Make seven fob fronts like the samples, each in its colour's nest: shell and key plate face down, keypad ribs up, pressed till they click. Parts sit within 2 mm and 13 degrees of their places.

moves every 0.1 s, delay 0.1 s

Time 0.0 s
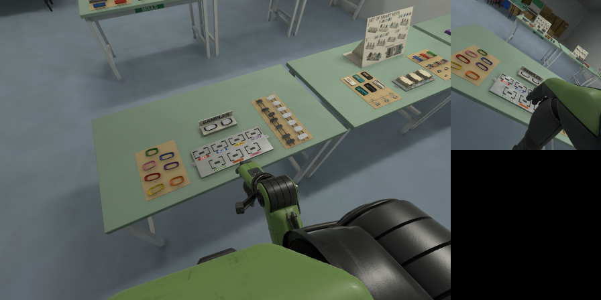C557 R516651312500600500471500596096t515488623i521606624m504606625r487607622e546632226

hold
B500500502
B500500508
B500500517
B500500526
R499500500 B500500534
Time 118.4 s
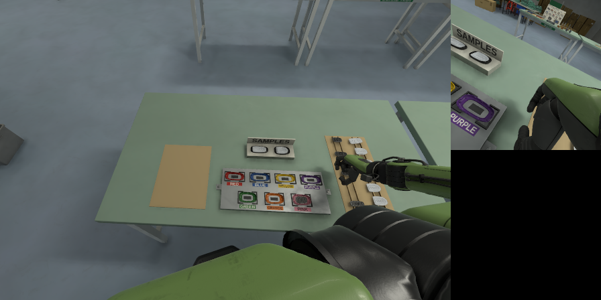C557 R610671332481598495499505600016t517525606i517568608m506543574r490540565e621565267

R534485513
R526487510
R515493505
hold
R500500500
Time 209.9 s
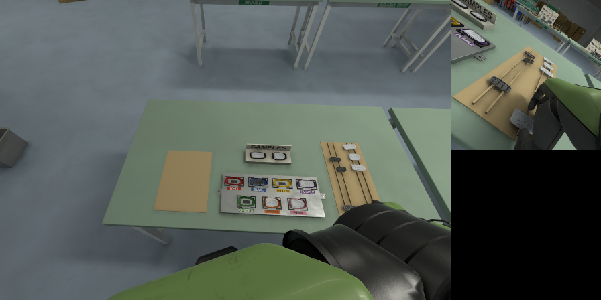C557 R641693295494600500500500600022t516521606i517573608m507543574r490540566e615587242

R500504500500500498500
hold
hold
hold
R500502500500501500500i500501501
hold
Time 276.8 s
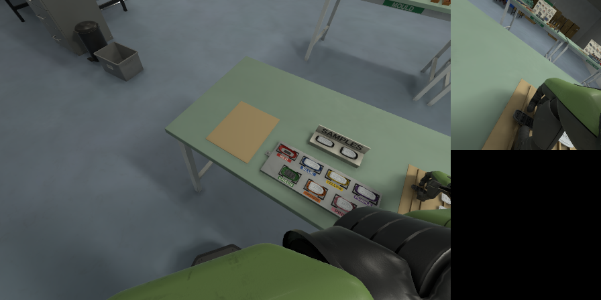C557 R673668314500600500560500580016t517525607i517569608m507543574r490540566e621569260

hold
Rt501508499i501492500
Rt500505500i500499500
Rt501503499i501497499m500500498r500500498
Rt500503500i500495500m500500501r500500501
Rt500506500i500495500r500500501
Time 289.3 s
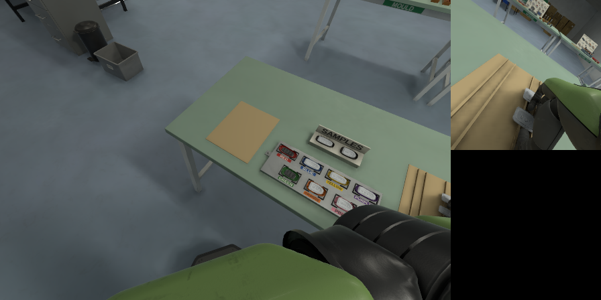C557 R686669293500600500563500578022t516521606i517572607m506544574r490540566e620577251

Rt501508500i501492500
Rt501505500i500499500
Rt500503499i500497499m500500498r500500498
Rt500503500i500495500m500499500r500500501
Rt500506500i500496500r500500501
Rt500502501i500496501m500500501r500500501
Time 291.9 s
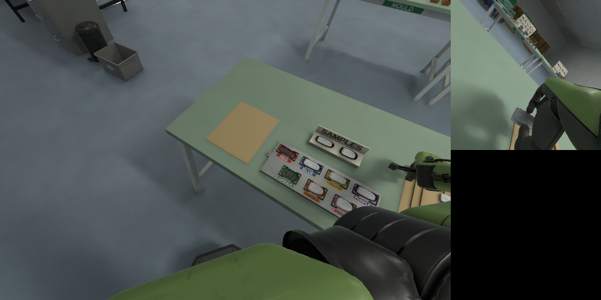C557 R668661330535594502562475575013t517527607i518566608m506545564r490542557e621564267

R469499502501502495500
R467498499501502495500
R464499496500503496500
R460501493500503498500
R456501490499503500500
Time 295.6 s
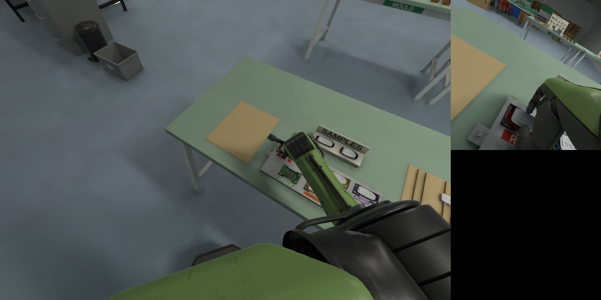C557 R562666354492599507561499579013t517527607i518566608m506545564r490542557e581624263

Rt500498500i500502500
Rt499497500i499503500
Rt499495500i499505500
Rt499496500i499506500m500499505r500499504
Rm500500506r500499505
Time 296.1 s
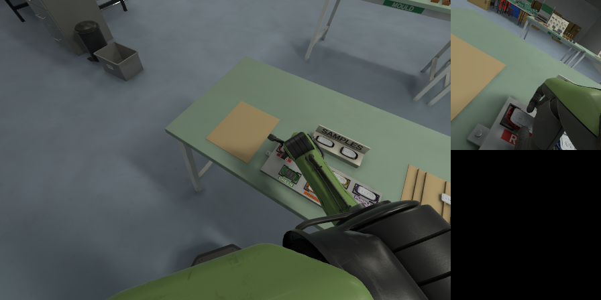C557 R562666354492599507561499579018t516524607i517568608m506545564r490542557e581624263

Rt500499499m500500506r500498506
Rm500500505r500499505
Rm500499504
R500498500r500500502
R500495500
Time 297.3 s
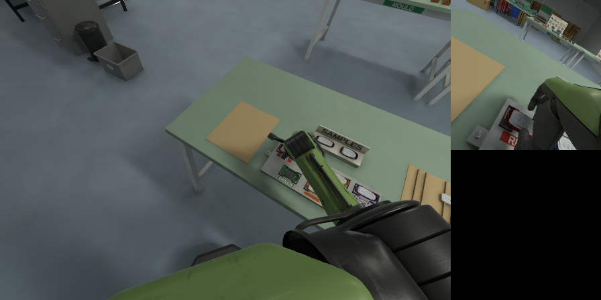C557 R562664354493599507562499579022t516521606i517573608m506543574r490540566e581624263

Rt500503499i500496498m500500498r500500498
Rt501503500i501495500m500500501r499500500
Rt501506501i501496501m500500501r500500501
Rt501506501i501496501r500500501
Rt500502500i500496500
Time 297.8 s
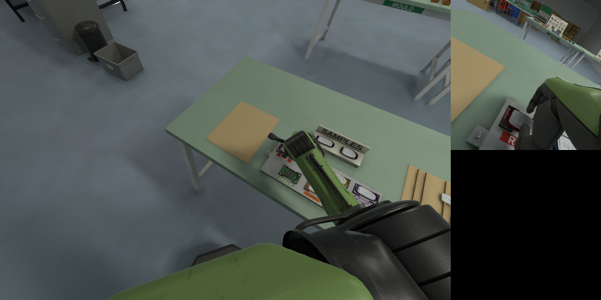C557 R562664354493599507562499579010t517529606i518565608m506543574r490540566e581624263

hold
Rt500500499
Rt500498500
Rt500501499i500497499m500500498r500500498
Rt500499500i500499500m500501500r500500499
R500501499499500500500t500503499i500497499m500500499r500500499
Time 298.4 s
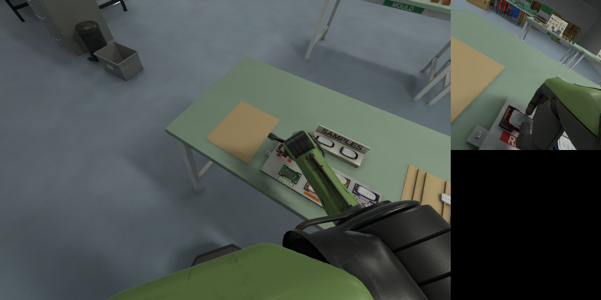C557 R562664354493599507562499579006t517531606i518560607m506543573r490540565e581624263

R502504498498500499500t500500501i500499500m500500501r500500501
R503506498t500503499i500498499m500500499r500500499
R502506499t500501501i500501501m500500501r500500501
R500506500500500501500
R500506500t500500501i500502501
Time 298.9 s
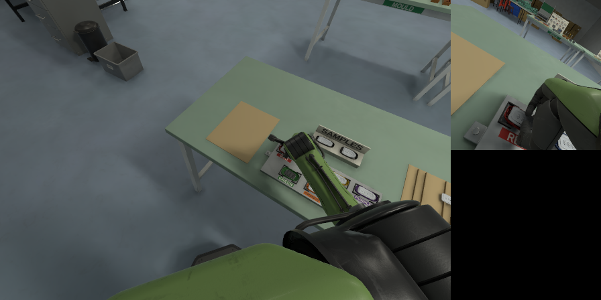C557 R563666354493600505561500579003t517534605i518559607m506543573r490540565e581624263

R500507500500500501500t500499501
R501506500i499502501
R501502500t500498502
R501498500499500499500i499502502
R501492500498501498500t501497503
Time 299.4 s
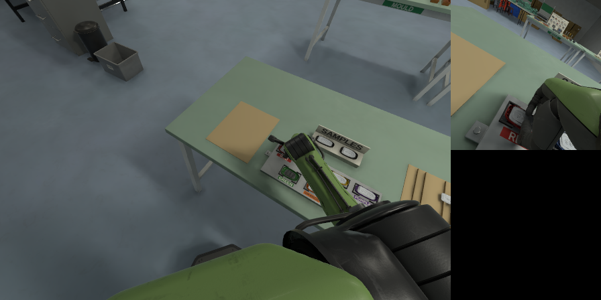C557 R563667354493600506562500579002t517534605i518560607m506543574r490540566e581624262

R500487500498501498500
R500488500t501500500
R500495500499500499500t500501499i500499499
hold
R500500500
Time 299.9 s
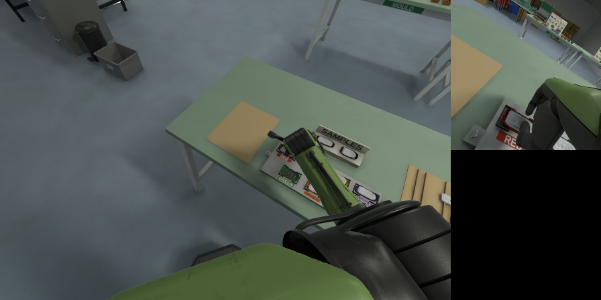C557 R563662353495600504562500578005t518533607i518561608m506543574r490540566e581624264

hold
R505497500502500499500t499491500i499509500
R515494501505499497500t498486500i498515500
R526489502508499495500t498489499
R535485503510498494500t499492500
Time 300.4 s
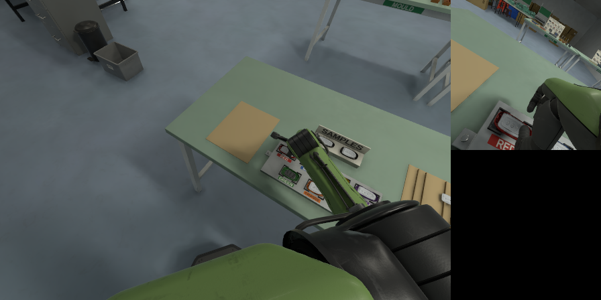C557 R568661354498600508561495579019t517523607i517572608m506543574r490540566e584622263

R542483506511497493500
R546482509510497493500
R548483512509497493500
R549483514507497493500
R550485515505497493500
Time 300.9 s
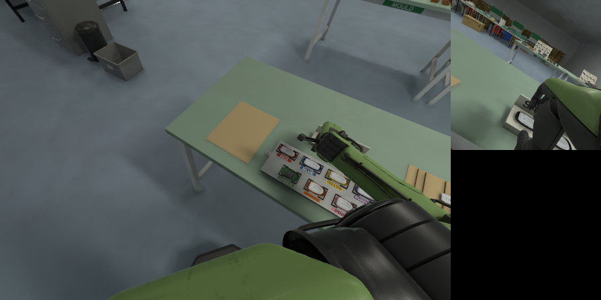C557 R591652359510596526555473579026t516518607i516576608m506543574r490540566e606601261

R551488514504497494500
R552491512502497496500
R553494510501497496500
R554498506499498497500
R554502501497498498500
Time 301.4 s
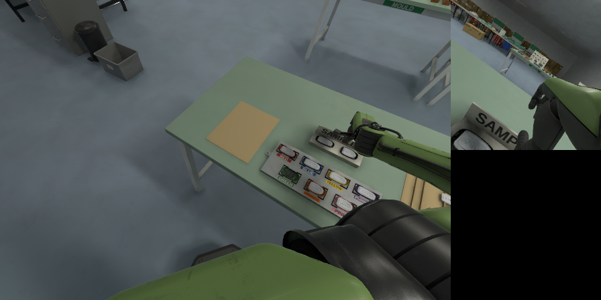C557 R619647365516594531548465581027t516518607i516576608m506543574r490540566e618575268

R553505495496499500500
R552507489495500501500
R550508484495500501500
R549509479494500502500
R547509473494501503500
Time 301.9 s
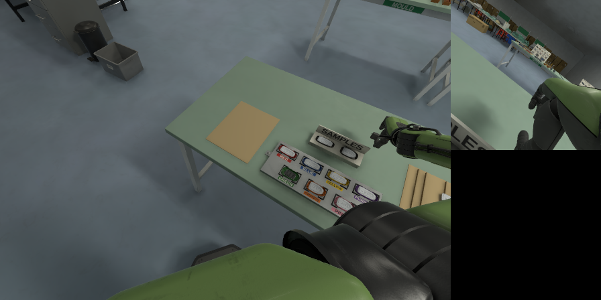C557 R647651360515596523547473584027t516518607i516576608m506543574r490540566e620564273

R544507469494502504500
R543505466494502504500
R541502464494502504500
R538500461494502504500
R536498459494502503500
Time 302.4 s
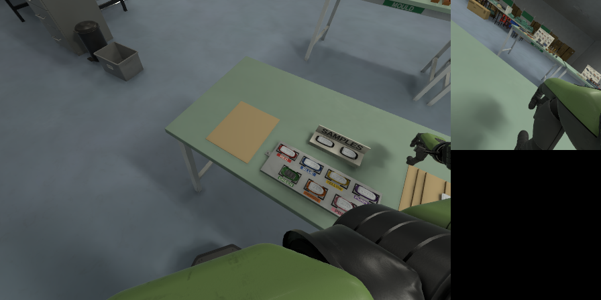C557 R670654342507599512551486585027t516518607i516576608m506543574r490540566e620563271

R534495458494502503500
R532492457494502503500
R530490456494503503500
R527489455495503503500
R523488460496503502500
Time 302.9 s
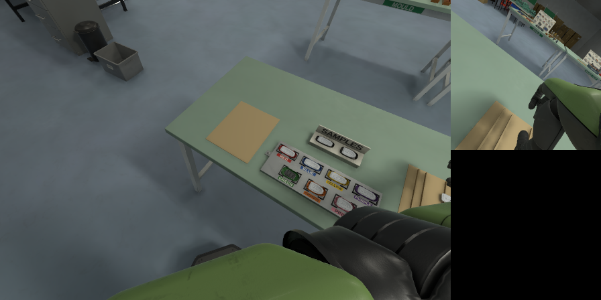C557 R687650318501600502555498584027t516518607i516576608m506543574r490540566e621565266

R518489466496502501500
R511492477497502501500
R504496490
R501499498
hold
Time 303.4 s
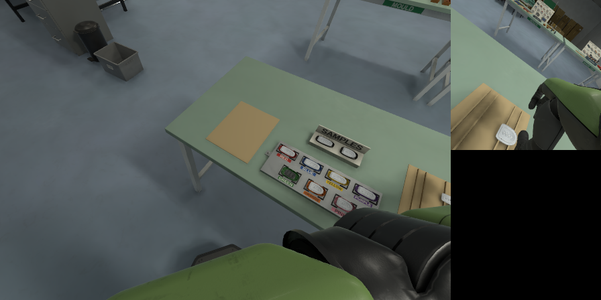C557 R694646305499600497557503582027t516518607i516576608m506543574r490540566e621566263

hold
R499502501
R499508501e500508500
R500517500e500517500
R501524500e500523500
R501527500e500524499
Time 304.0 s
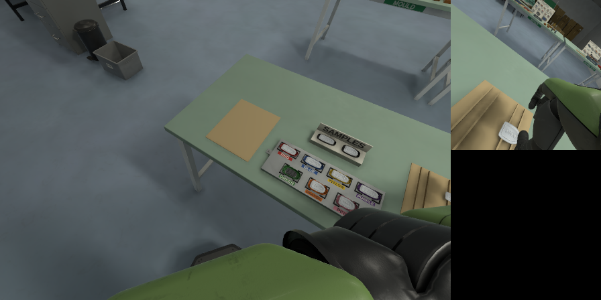C557 R694647305499600497557503582027t516518607i516576608m506543574r490540566e622565263

R500526500e500523499
R500524500e500523499
R501519501e500521501
R501512501e500516502
hold
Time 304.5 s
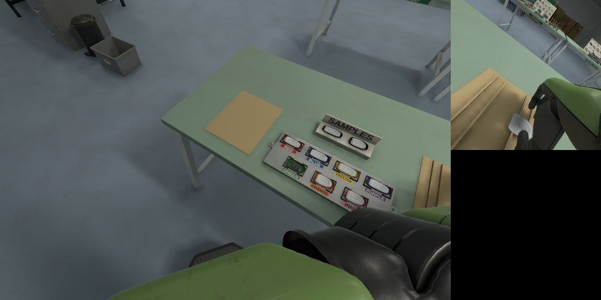C557 R694647305499600497557503582027t516518607i516576608m506543574r490540566e621565263

hold
hold
hold
hold
R500506498500499498500
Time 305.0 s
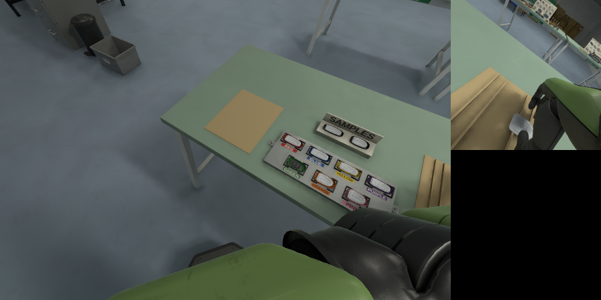C557 R694646305499600497557503582027t516518607i516576608m506543574r490540566e621566263

R500510497500499497500
R499510498500500497500
R500508499500501497500
R500506500499501497500
R499504500499500498500
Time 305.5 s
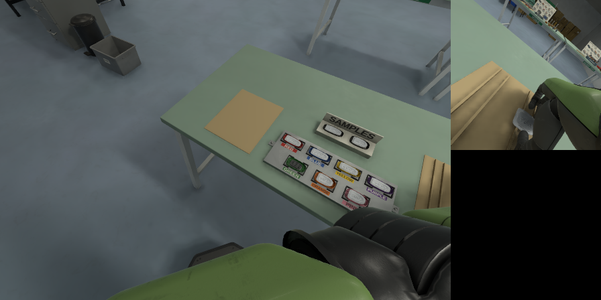C557 R694650304504600497557500582027t516518607i516576608m506543574r490540566e621567261

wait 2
R500500500
hold
Rt501504500i501496500
Rt501511500i501489500
Rt500503499i500498499m500500499r500500499
Rt500500499i500498500m500501500r500500501
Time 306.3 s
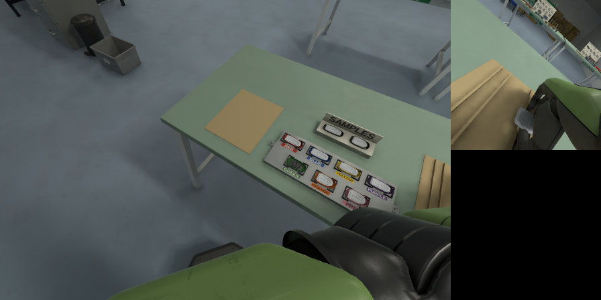C557 R694651304505600496557500582021t517522607i517572608m506543574r490540566e621567261

Rt499495500i500499500r500501500
Rt500499500i501495499m500500499r500500499
Rt500501500i501494499m500500497r500500497
Rt501505500i500496500m500500501r500499500
Ri500501501r500500501
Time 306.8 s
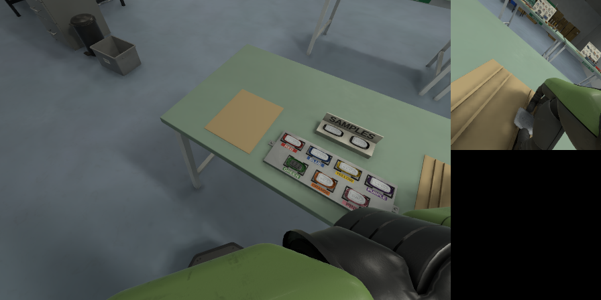C557 R694651304505600496557500582019t516522606i518567607m506544573r490540565e621567261

Rt500502500i500499500m500500502
Rt500503499i500497499m500500497r500501498
Rr500500497
R500500500t500503499i501495499r500500497
R500494500499499502500m500500497r500500497
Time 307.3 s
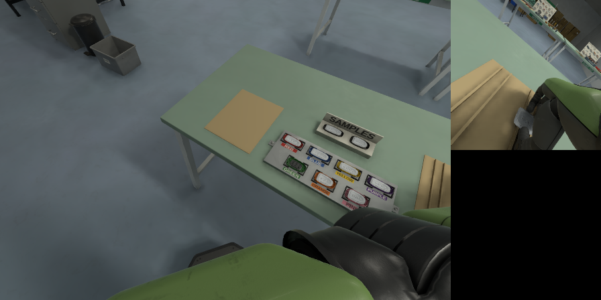C557 R694651304505600496557500582017t517524607i517567608m506544572r490541564e622567261

R501488502499499503500m500500497r500500497
R502488511500500500500i501495498m500500497
R504490520501501495500m500500497r500501497
R504492528502501492500
R504493532504502490500m500500497
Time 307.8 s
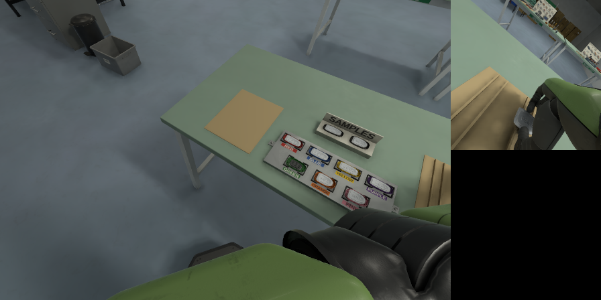C557 R695646309506600496557500582017t517524607i518567608m506544568r490541560e621565265

R502495533505502489500m500501498r500501499
R499496532504503489500
R497496530504503489500
R495497527504503490500
R493498524505503490500
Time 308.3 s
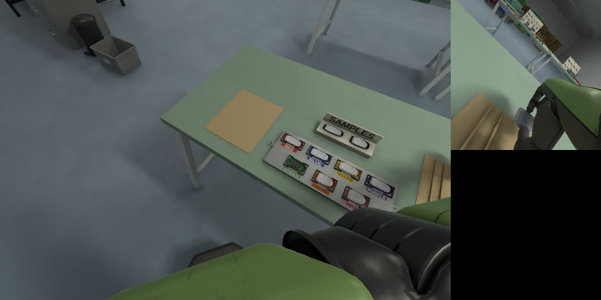C557 R697644326525597502559483579017t517524607i518567608m506545565r490542558e621562270

R491498522505504490500
R488498519504504491500
R486498517504504492500
R485497516504504492500
R484497514504504492500
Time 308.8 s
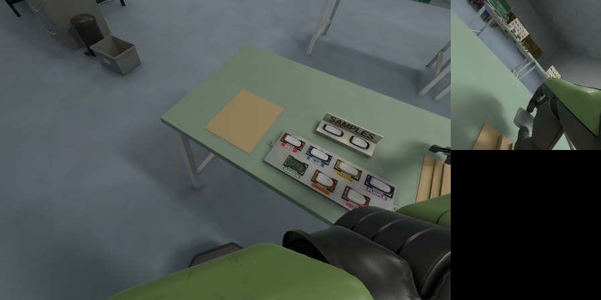C557 R692642337542591507560467573017t517524607i518567608m506545565r490542558e620560273

R481497511504504493500
R479499509504504494500
R477498508503504494500
R475497505503504494500
R473497503503504495500
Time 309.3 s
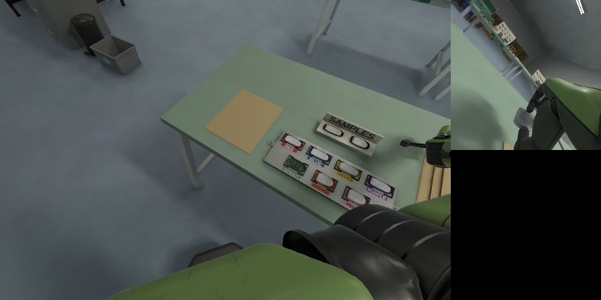C557 R682641343554584510560454565017t517524607i518567608m506545565r490542558e620561274

R469499501502504496500
R467499499501504496500
R466498497501504496500
R463499493501504497500
R460500489500503498500
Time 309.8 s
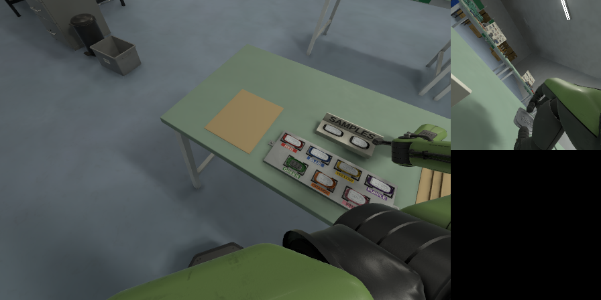C557 R666640344562578508560446559017t517524607i518567608m506545565r490542558e620561274

R459500486499503499500
R458500483498503499500
R456500481497502501500
R454500480497501502500
R453499479496501503500
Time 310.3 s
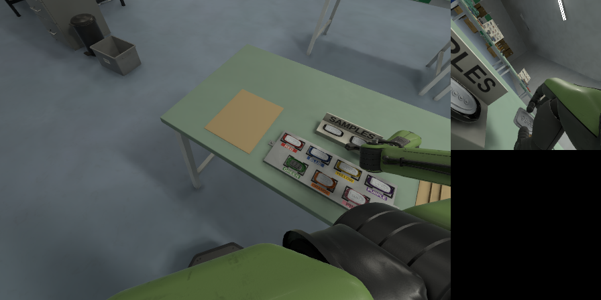C557 R644639336563577503562446557017t517524607i518567608m506545565r490542558e620564271

R453498479496500504500
R452499480496499507500
R451499482496498509500
R450500487496496511500
R450501491497495513500
